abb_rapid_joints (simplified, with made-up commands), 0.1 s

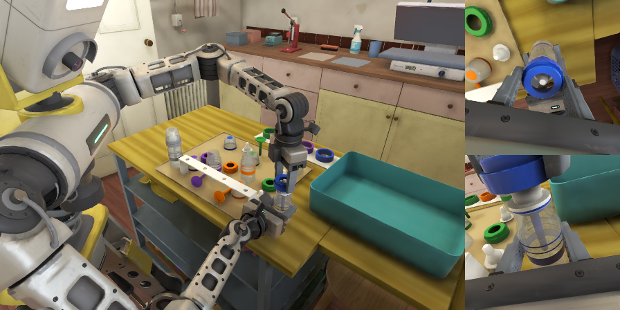R joints 34 16 -68 88 -26 -21 -115, 511 103 53, 71 68 -19, 69 -73 0, 50. L joints 101 23 -108 81 -78 79 70, 504 97 141, 0 0 -100, 25 -97 0, 55. Torso joints 402. Base. Camera 337 -503 603, 4 85 -53, 100 -6 -2
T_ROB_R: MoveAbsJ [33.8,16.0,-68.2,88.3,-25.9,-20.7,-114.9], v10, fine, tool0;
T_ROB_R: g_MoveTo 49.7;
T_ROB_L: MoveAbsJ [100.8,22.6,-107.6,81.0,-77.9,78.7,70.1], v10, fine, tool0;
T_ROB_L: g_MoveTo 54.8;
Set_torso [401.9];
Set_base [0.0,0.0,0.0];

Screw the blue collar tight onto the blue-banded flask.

T_ROB_R: MoveAbsJ [33.9,16.0,-68.4,88.2,-25.7,-20.8,-115.0], v20, fine, tool0;
T_ROB_R: g_MoveTo 40.4;
T_ROB_L: MoveAbsJ [99.8,22.6,-108.1,80.9,-78.7,77.7,70.1], v100, fine, tool0;
T_ROB_L: g_MoveTo 45.4;
Set_base [0.0,-0.1,0.0];
